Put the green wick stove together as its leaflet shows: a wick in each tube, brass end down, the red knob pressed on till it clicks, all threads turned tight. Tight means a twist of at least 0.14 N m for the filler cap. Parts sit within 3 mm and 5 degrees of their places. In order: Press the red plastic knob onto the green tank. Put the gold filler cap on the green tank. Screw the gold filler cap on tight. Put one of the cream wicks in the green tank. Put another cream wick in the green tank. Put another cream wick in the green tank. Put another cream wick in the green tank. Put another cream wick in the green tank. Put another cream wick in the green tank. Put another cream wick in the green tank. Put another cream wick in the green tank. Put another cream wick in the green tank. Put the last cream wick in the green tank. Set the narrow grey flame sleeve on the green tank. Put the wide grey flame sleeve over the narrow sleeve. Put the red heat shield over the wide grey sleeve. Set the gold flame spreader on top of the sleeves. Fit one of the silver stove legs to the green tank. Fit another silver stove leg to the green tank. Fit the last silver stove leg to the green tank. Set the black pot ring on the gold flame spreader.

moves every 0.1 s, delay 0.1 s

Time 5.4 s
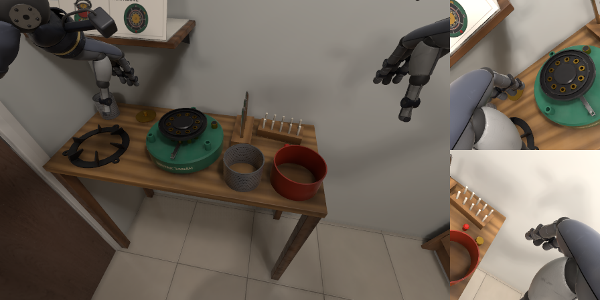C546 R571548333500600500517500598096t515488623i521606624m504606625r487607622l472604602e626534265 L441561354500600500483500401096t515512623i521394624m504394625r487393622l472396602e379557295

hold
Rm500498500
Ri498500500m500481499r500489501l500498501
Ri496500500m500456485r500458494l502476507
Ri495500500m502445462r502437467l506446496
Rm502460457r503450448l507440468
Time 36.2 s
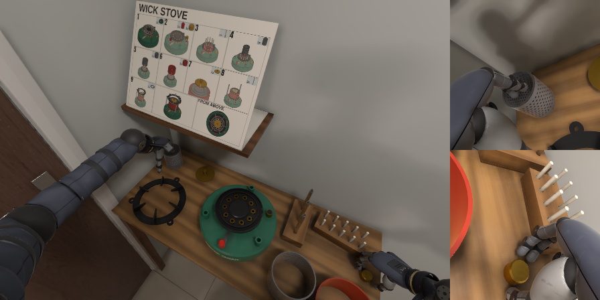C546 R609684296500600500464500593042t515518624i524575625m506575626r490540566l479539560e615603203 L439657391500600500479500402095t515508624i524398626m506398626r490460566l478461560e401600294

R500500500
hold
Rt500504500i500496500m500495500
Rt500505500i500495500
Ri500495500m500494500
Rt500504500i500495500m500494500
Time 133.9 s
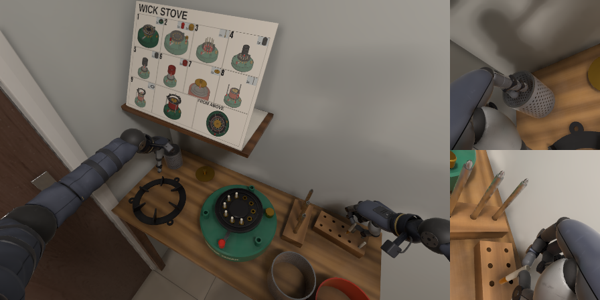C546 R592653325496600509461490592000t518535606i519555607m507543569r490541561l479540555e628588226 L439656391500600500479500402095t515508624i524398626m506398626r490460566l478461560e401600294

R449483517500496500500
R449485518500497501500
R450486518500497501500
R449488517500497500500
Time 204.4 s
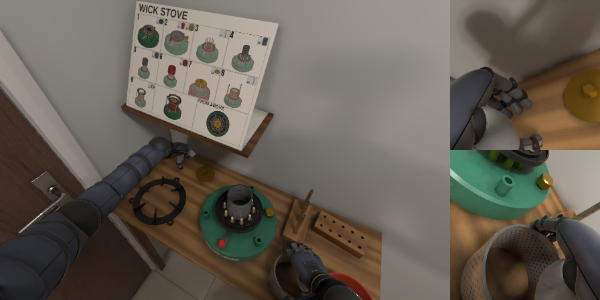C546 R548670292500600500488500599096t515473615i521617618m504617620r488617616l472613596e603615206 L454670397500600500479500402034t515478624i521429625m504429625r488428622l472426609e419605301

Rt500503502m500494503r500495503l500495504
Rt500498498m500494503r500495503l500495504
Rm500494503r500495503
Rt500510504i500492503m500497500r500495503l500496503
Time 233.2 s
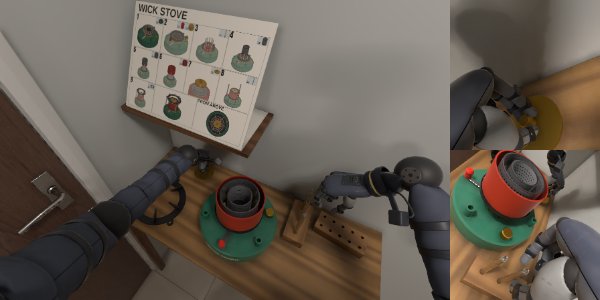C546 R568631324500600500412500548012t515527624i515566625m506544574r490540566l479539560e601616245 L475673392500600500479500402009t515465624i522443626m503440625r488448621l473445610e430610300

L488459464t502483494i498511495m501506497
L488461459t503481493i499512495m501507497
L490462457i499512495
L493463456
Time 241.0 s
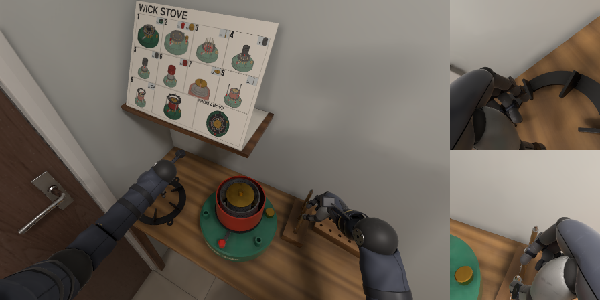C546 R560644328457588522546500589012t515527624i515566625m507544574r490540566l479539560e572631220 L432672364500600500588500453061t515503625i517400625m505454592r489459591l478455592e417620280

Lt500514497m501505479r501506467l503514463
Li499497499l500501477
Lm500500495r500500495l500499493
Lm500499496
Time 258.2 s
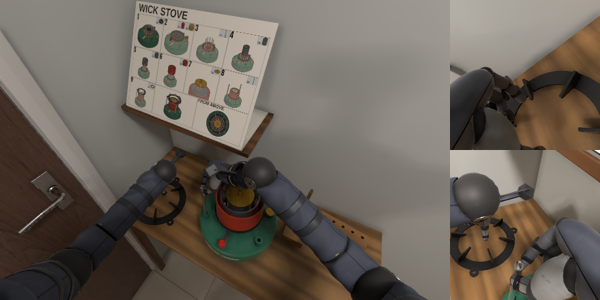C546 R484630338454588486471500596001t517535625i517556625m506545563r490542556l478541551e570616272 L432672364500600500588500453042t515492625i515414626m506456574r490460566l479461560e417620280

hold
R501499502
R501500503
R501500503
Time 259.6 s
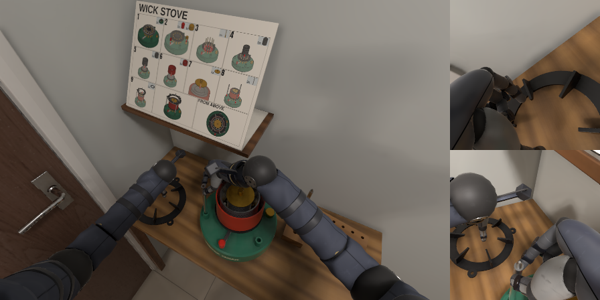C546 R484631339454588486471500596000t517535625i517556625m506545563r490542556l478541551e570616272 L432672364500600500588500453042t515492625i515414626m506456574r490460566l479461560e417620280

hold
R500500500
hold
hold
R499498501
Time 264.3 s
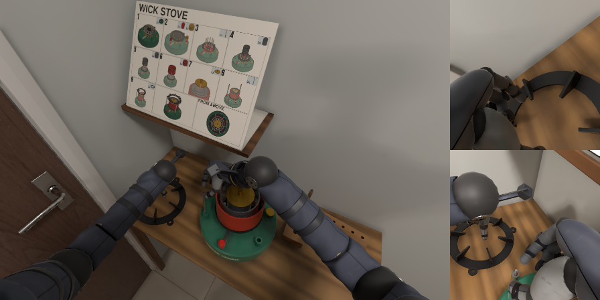C546 R487628336456589486468499595013t515527625i515566625m507543574r490540566l479539559e575616271 L432672364500600500588500453042t515492625i515414626m506456574r490460566l479461560e418620280

R546499475504491494500
R551505479504490494500
R554509486504490494500
R555511494504490494500
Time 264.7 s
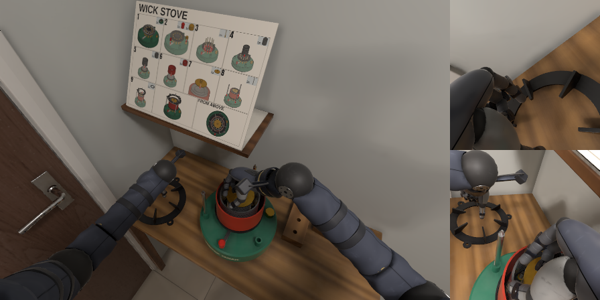C546 R507628328466593487456497590013t515527625i515566625m507543574r490540566l479539559e594613262 L432672365500600500588500453042t515492625i515414626m506456574r490460566l479461560e417620280

R554513500504490493500
R554513507504490493500
R553513514504490493500
R552512519505490493500
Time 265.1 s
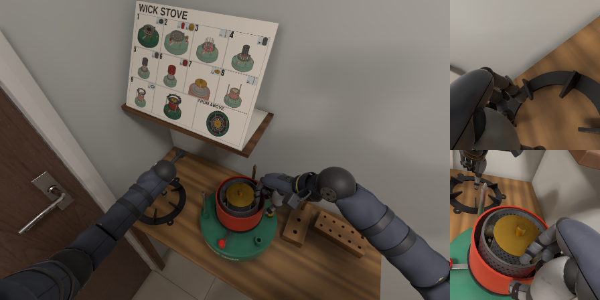C546 R530633329477597489443496582013t515527625i515566625m507543574r490540566l479539559e608605256 L432672365500600500588500453042t515492625i515414626m506456574r490460566l479461560e417620280

R550512522505489493500
R549511525505489493500
R547511527505489492500
R546510527505489492500
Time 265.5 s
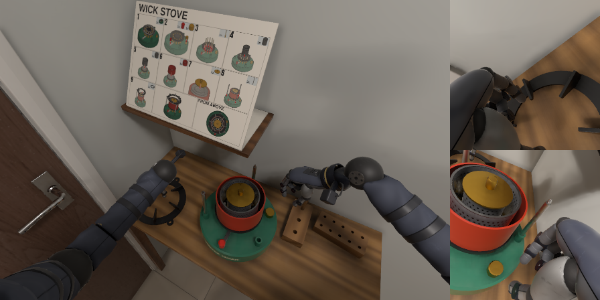C546 R552638339488599493431497572013t515527625i515566625m507543574r490540566l479539559e613599257 L432672365500600500588500453042t515492625i515414626m506456574r490460566l479461560e417620280

R543510526505489493500
R534508522505491494500
R523507515503494495500
R512504508502497497500
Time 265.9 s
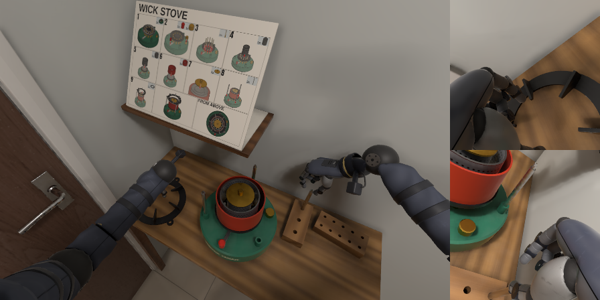C546 R570643350499600499420500561013t515527625i515566625m507543574r490540566l479539559e612596262 L432672364500600500588500453042t515492625i515414626m506456574r490460566l479461560e417620280

R504502502
hold
hold
hold
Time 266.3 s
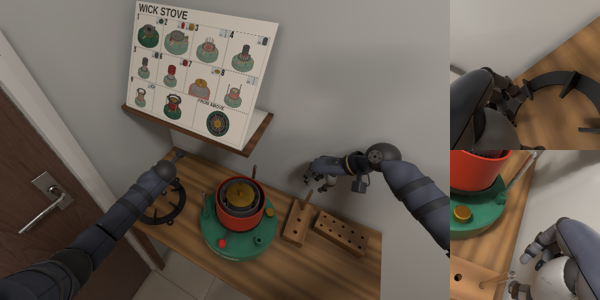C546 R571643351500600500420500560013t515527625i515566625m507543574r490540566l479539559e612596262 L432672365500600500588500453042t515492625i515414626m506456574r490460566l479461560e417620280

R500505500
R501511500
R500517500
R500519500
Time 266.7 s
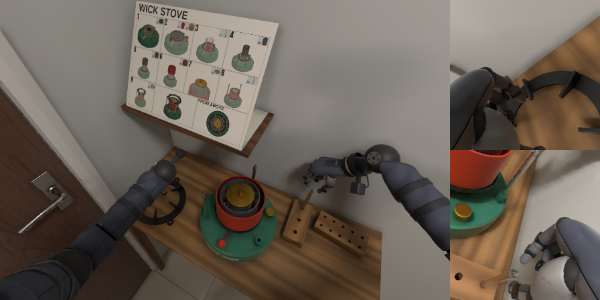C546 R571646351500600500420500560013t515527625i515566625m507543574r490540566l479539559e611598262 L432672364500600500588500453042t515492625i515414626m506456574r490460566l479461560e417620280

R500517500
R500513500
R500507500
hold
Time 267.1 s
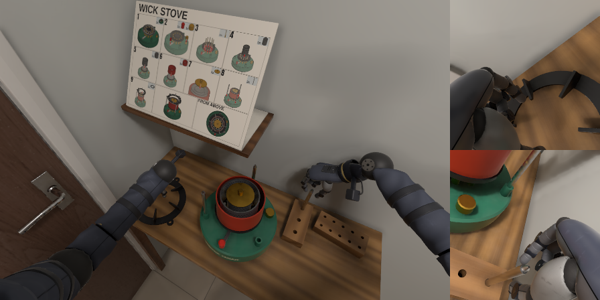C546 R571653351500600500420500560013t515527625i515566625m507543574r490540566l479539559e610600262 L432672364500600500588500453042t515492625i515414626m506456574r490460566l479461560e417620280

R500500499
hold
Rt500505500i500497500
Rt500506500i500496500
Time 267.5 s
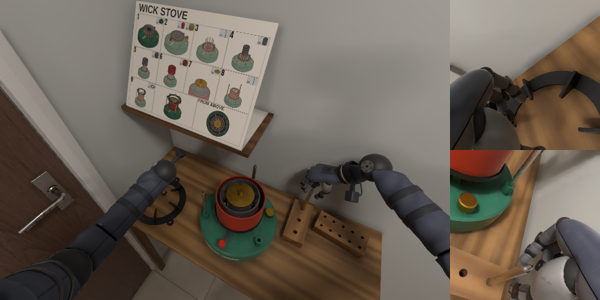C546 R571653350500600500420500560012t515527625i515566625m507543574r490540566l479539559e610600262 L432672364500600500588500453042t515492625i515414626m506456574r490460566l479461560e417620280

Rt500506500i500496500
Rt500505500i500496500
R500500500t499505500i500496500
Rt500505500i501496500
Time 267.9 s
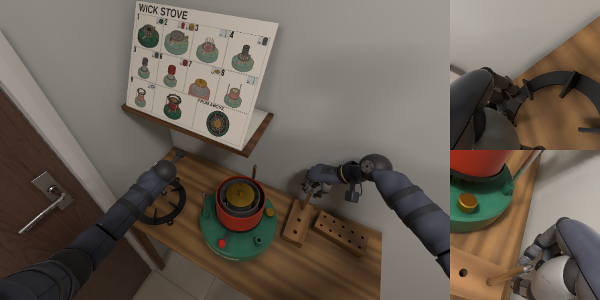C546 R571653350500600500420500560002t515535625i515561625m507543574r490540566l479539559e610600262 L432672364500600500588500453042t515492625i515414626m506456574r490460566l479461560e417620280

Rt500505500i501495500
Rt500504499i500496499
Rt501509497i501491497m500500498r500500498l500501498
Rt501514494i502486494m500500497r500500497l501500497
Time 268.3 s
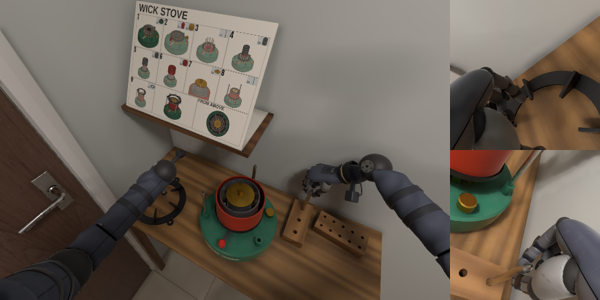C546 R571653351500600500420500560000t515536625i516559626m507543574r490540566l479539559e610600262 L432672365500600500588500453042t515492625i515414626m506456574r490460566l479461560e417620280

R500499500m500500497r500500497l501501497
R500492500t502516494i503486495m500500497r500500497l501501497
R500483500t502516495m500500497r500500497
R500473500m500500497r500500497l500500498
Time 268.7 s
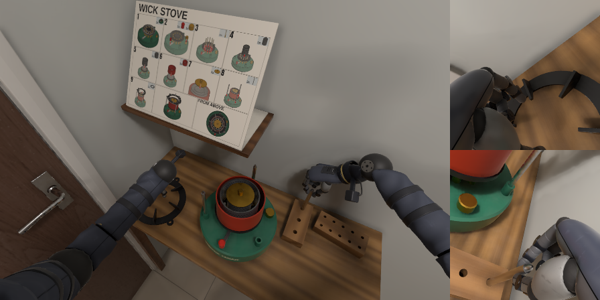C546 R571651350500600500420500560000t515537624i517558625m507543570r490540562l479540555e611599262 L432672364500600500588500453042t515492625i515414626m506456574r490460566l479461560e417620280

R499465499m500500497r500500497l500500498
R492462495e510486501
R483464488t503514495i501485495m500500497r500501498l500501498e510488498
R472469479
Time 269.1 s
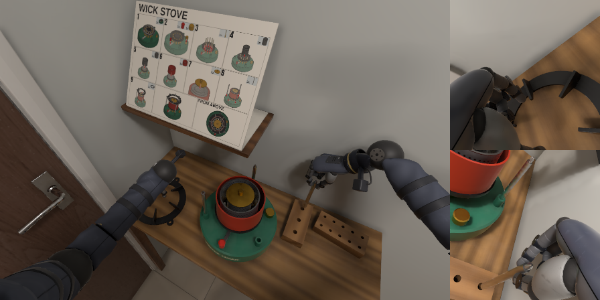C546 R569637349500600500420500560000t514538624i517559625m507543567r490540559l479540553e615594262 L432672364500600500588500453042t515492625i515414626m506456574r490460566l479461560e417620280

R463475471m500500497r500501498l500501498
R458480467
R456483466
R456486466t504515495m500501499r499502499
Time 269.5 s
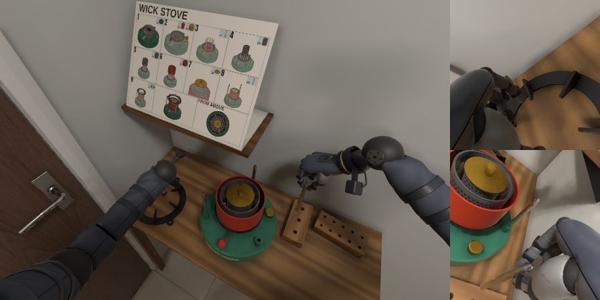C546 R553627337500600500420500560000t514538624i516559626m507543564r490541557l478541551e616594259 L432672365500600500588500453042t515492625i515414626m506456574r490460566l479461560e417620280

R455488466
R455492466
R456496467
R463505472
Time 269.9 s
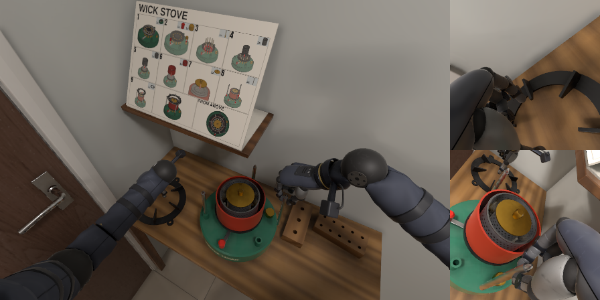C546 R534622322500600500420500560000t516538624i516559626m507544563r490543556l478541551e612598261 L432672364500600500588500453042t515492625i515414626m506456574r490460566l479461560e417620280

R472512479
R485517488
R495516495
R500510499
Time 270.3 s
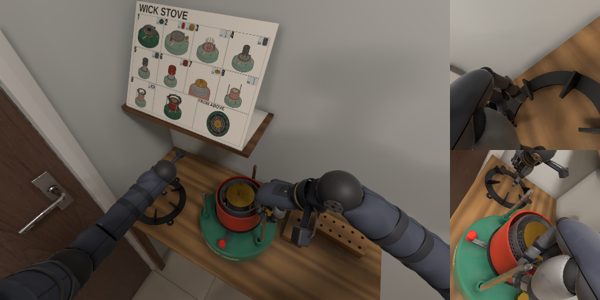C546 R524628314500600500420500560000t516538624i516559626m507544563r490543556l478541551e609603260 L432672364500600500588500453042t515492625i515414626m506456574r490460566l479461560e417620280

hold
hold
R500500500
hold
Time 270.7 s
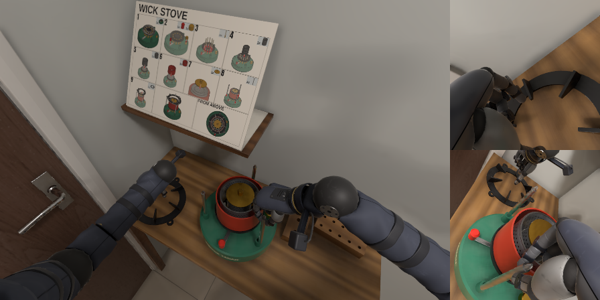C546 R524629314500600500420500560000t516538624i516559626m507544563r490543556l478541551e608603259 L432672364500600500588500453042t515492625i515414626m506456574r490460566l479461560e417620280

R500500501
R499500502
R499501503
R499501503
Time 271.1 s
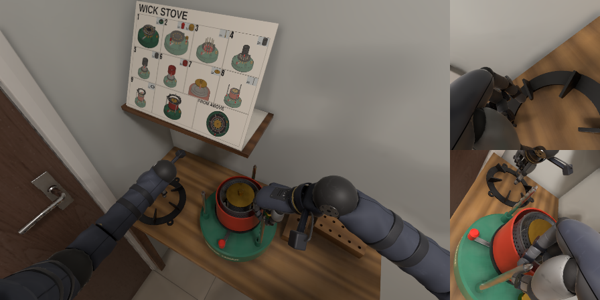C546 R524630315500600500420500560000t516538624i516559626m507544563r490543556l478541551e608603260 L432672364500600500588500453042t515492625i515414626m506456574r490460566l479461560e417620280

R499501503
R499500503
hold
hold
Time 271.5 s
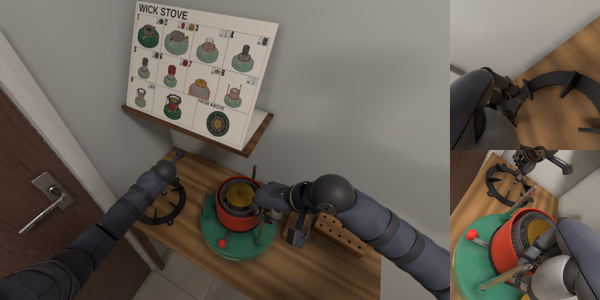C546 R524630316500600500420500560000t516538624i516559626m507544563r490543556l478541551e607603260 L432672364500600500588500453042t515492625i515414626m506456574r490460566l479461560e417620280

hold
R500501499
R500502499
R500506499
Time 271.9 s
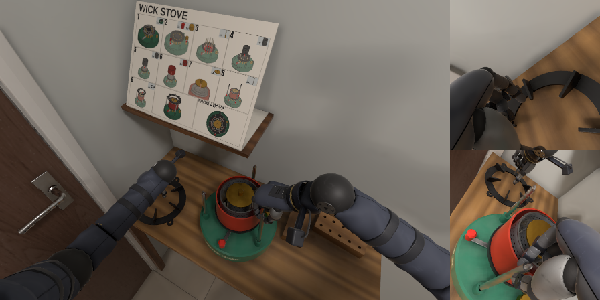C546 R524630316500600500420500560000t516538624i516559626m507544563r490543556l478541551e607603260 L432672364500600500588500453042t515492625i515414626m506456574r490460566l479461560e417620280

R500508500
R500506500
hold
hold
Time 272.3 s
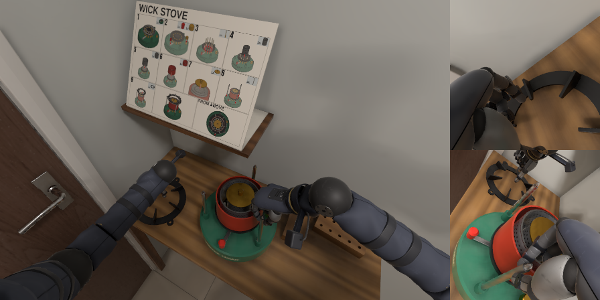C546 R524633316500600500420500560000t516538624i516559626m507544563r490543556l478541551e607604259 L432672364500600500588500453042t515492625i515414626m506456574r490460566l479461560e417620280

hold
R503504498
R506508497
R505513497
R502514499
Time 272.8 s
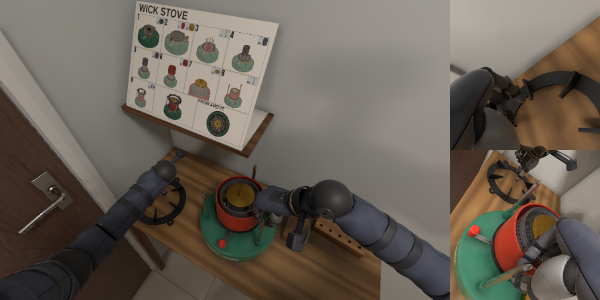C546 R525635315500600500420500560000t516537625i516559626m507544563r490543556l478541551e609604257 L432672364500600500588500453042t515492625i515414626m506456574r490460566l479461560e417620280

R500510500
hold
hold
hold
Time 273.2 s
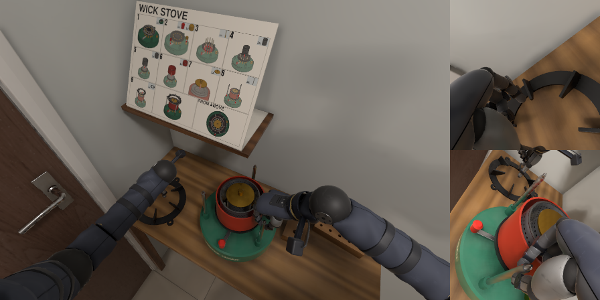C546 R525638316500600500420500560000t516537625i516559625m507544563r490543556l478541551e608605256 L432672365500600500588500453042t515492625i515414626m506456574r490460566l479461560e417620280

Rt501511496i501489496
Rt500504499i500496499
Rt500499500i500501500
Rt500498500i500502500
Rt501497500i500503500
Rt501496500i500504500
Rt500492500i500507500m500501503r500498504l500500503
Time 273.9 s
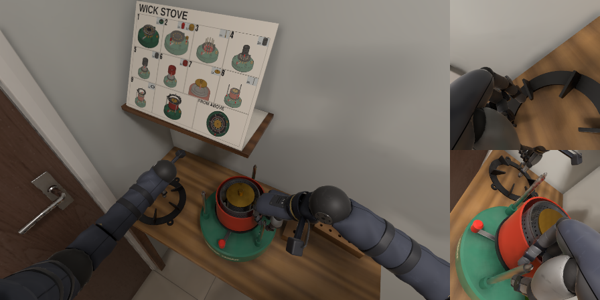C546 R525638315500600500420500560004t516534625i516561626m507544563r490543556l478541551e608605256 L432672364500600500588500453042t515492625i515414626m506456574r490460566l479461560e417620280

Rt499494500i499504500m500499504r500499504l500499503
Rm500499508r500498507l501498506
Rl500499503
R500499500m499501504r500500503
